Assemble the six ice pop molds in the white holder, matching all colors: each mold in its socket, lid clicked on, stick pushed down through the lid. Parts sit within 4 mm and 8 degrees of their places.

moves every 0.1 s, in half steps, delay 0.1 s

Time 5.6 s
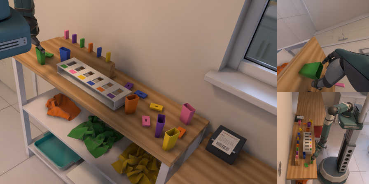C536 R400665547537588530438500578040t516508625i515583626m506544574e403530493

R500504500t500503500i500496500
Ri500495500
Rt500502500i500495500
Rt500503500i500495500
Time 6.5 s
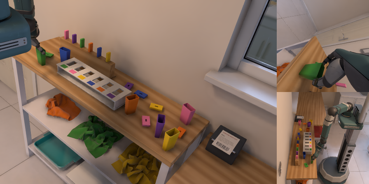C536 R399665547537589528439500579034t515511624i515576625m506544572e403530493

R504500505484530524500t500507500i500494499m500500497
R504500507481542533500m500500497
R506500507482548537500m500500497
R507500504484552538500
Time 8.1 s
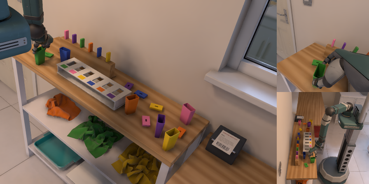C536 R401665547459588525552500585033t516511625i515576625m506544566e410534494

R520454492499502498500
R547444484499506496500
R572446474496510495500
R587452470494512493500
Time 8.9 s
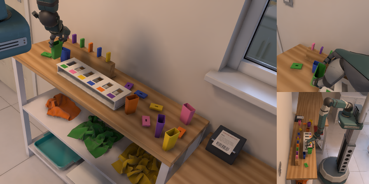C536 R429648537469592525563501577034t515511625i515576625m506544566e427514487

R585494470496512495500
R560510478497510497500
R538520487498506499500
R519518492
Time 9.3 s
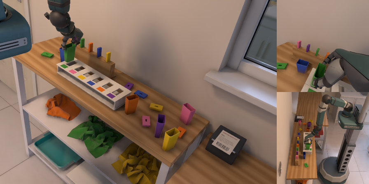C536 R443650533473593525569501572034t515511625i515576625m506544566e435514485

hold
R502500499
R500498500500500500500
Rt501507499
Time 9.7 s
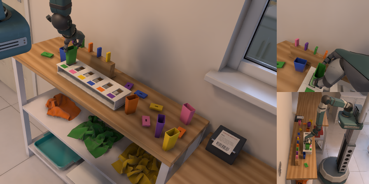C536 R443650532473593525569500572034t515511625i515576625m506544566e436515485

R501500504498498499500
R502500508
R502508506498498499500
R501518502
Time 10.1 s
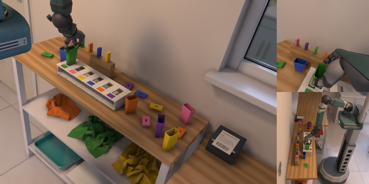C536 R443650534474594523568501573033t515511624i515576625m506544566e436515485

R500532500500500500500
R500540500502502501500
R496540499504502501500
R494534500508502500500
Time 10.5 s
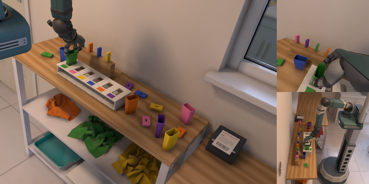C536 R443658534473593524569501573033t515511624i515576625m506544566e437522488

R496524499
R498516499
R500510500
R500506500
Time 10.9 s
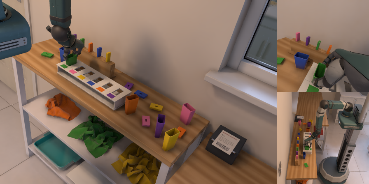C536 R442662534473592527569498572033t515512624i515576625m506544566e437527489

R500504500
hold
hold
hold
Rt500503500i500497500
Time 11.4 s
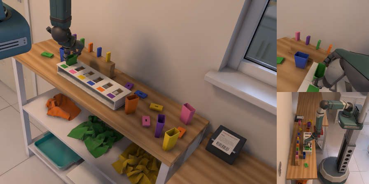C536 R442662534474593527569498572033t515512624i515576625m506544566e437528489

R499502498t500499500i500499500
R499500498t500498500i500502500
R500492500500500500500t500496500i500504500
R499466502500498500500t500496500i500504500
R493444511497494497500t500507500i500496500m500500509
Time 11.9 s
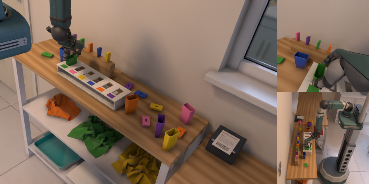C536 R442660534474593527569498573039t515508624i515580625m506544566e436525489

R473444544491480492500t500507500
R454464576487466485500
R444494592486458481500t500505500
R446520585486460481500
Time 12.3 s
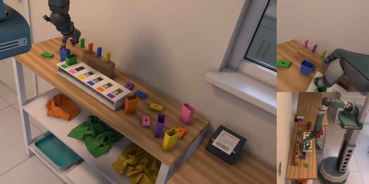C536 R435653546478596515552499585029t515515624i515575625m506544574e429518489

R461536558490472486500t500499500i500499500
R480538531496484493500t500503500i501495500m500500498
R491526511499492496500t500499500i500499500m500499500
Rt500505500i500497500m500500499
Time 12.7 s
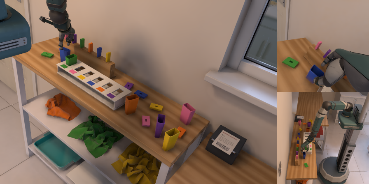C536 R429660554483598507539500592025t515518624i515572625m506543573e425526491

Rt500501500i500502500m500500501
Ri500502500
hold
hold
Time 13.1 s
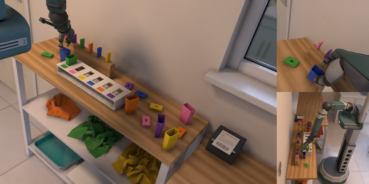C536 R429660554483598507538500592025t515519624i515575625m506543574e425526491

R502508501t500505500i500495500
R502518501500502500500
R502522499t500505500i500495500
R499520498t500504500i500495500
R500510500500500500500t500504500i500495500
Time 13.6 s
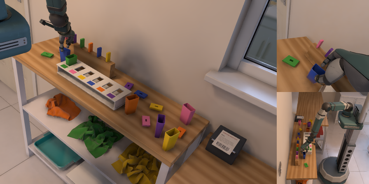C536 R429663554483598507539500592018t515524624i515570625m506543574e425530492

Rt500504500i500495500
Rt500501500i500498500
Rt500505499i500494499m500500498
R499502498501502502500i501494498m500500497
R501504498505512509500t500508498i501492498m500500497
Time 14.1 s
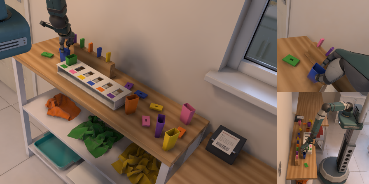C536 R429664554483598507539500592015t515526625i515567626m506543572e425530492

R503504497510524518500m500500497
R505504496514534525500m500500497
R505506494517538528500m500500497
R502506493518534526500
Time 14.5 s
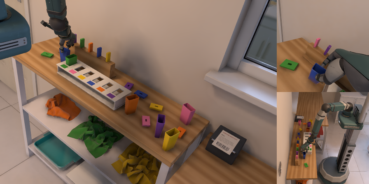C536 R430664554472594518555500583014t515526624i515566626m506544569e427532492

R503504495516526520500t501505499i500494499m500500498
R501502498512514511500t500502500i500498500m500500501
R501500498506506505500t500499500i500501500
Rt500497500i500503500
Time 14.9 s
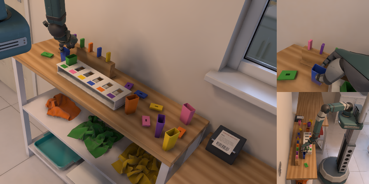C536 R430664554465588532567500574015t515526624i515567626m506543568e427534492

Rt500496500i500504500
hold
Rt500499500m500500502
R500496500
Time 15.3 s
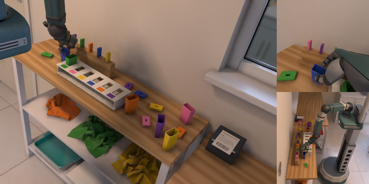C536 R430664554465588532568500574020t514522624i515571626m506544569e427534492

R498482501498494494500t501500500m500500502
R498468501498486486500t501495500i500505499m500500502
R496472501496472474500t501484500i500516499m500500502
R494484502495460462500m500500503
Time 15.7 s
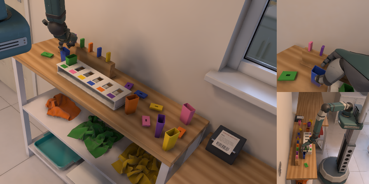C536 R430660554469590529562496578024t515520624i515574625m506543572e427530492

R492492502494452454500t500489500i500510500
R492494502494452454500
R492494500494452454500
R492494500494452454500
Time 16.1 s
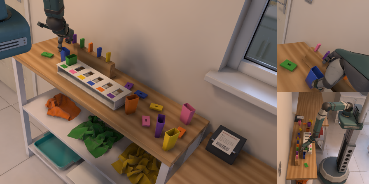C536 R429659554492598519530484594044t515506624i515587625m506543574e425527492

R491498498496452453500
R491500498496452453500
R493504498496452453500
R494506500496454453500
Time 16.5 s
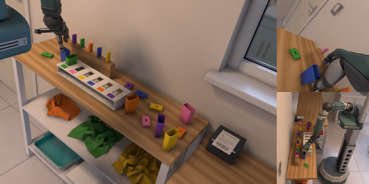C536 R429658554519596518490484598045t515506624i515587625m506543574e422527492

R493508498496454453500
R493508498497456455500
R495508497497464463500
R498506499498474471500
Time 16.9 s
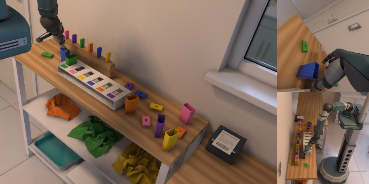C536 R428660554543587526455495589045t515506624i515587625m506543574e420529493

R499504498499484484500
hold
hold
hold
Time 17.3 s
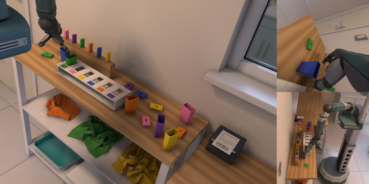C536 R428660554548582530447500585045t515506624i515587625m506543574e419529493

R500508500t500505500i500495500
R498518501
R498522501t500505500i500495500
R500518500t500504500i500495500
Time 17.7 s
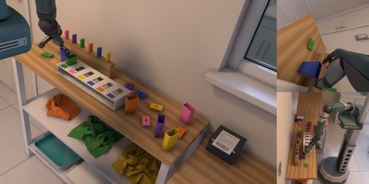C536 R428663554548582530447500585038t515510624i515583625m506543574e419532493

R500510500t500504500i500495500
Ri500495500
Rt500501500i500498500
Rt501504500i501495500m500500498
R500500500499502502500t501505500m500500497
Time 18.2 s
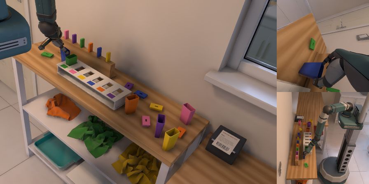C536 R428664554548582530447500585035t515512624i515580625m506543574e419533493

R502500501494514514500t501506500i501494500m500500497
R506500505485526527500t500507499i500494499m500500497
R506500507482538537500m500500497
R506500507484546543500t501506499m500500497
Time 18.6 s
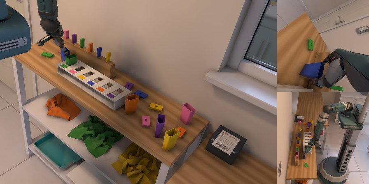C536 R428664554535593513466500594033t514513624i515579625m506544569e420531493

R508500506488552543500t502506500m500500497
R509500503492554542500
R509500502498556540500m500501498
R508502500502556541500
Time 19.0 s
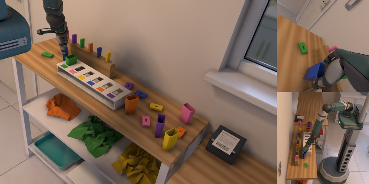C536 R429665554507600500505499600034t515513624i515579625m506544566e423530493

R508502500506556540500
R508502498508554539500
R505504496510548534500
R505504496511540528500
